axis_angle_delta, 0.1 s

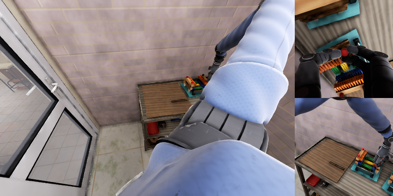R 245 -1130 136, -3 0 -100, -40 92 1, 5, tips 0 -17 158, 15 16 161, -15 5 158. Base. Head -46 44. Camera 109 -70 735, 49 -51 -70, -72 -69 0

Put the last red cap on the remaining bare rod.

position: 0.0 0.0 0.0; gripper: 0.6; thumb: 0.0 -0.2 0.0; index: 0.0 0.1 0.0; middle: 0.0 0.2 0.0
base: 0.0 0.0 0.0
